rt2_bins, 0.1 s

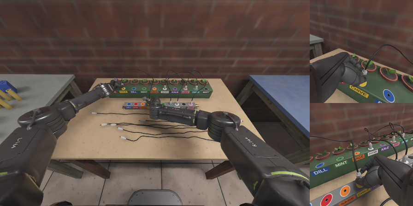R 648 41 872, 52 56 -65, 75 -67 2, 2, tips 12 30 104, 14 52 105, 5 37 53, -9 36 47, -18 35 43. L 766 245 916, 55 -56 -62, -74 -67 -5, 3, tips 13 -28 104, 14 -50 106, 6 -38 53, -8 -36 47, -18 -35 43. Base. Camera 135 2 1408, 68 0 -73, 1 -100 0

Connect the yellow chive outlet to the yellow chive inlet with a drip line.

0 128 128 127 128 128 128 255 128 128 128 128 128 128 128 128 128 128 128 128 128 128 128 127 127 127 128 128 128 255 128 128 128 128 128 128 128 128 128 128 128 128 128 128 128 128 128 128
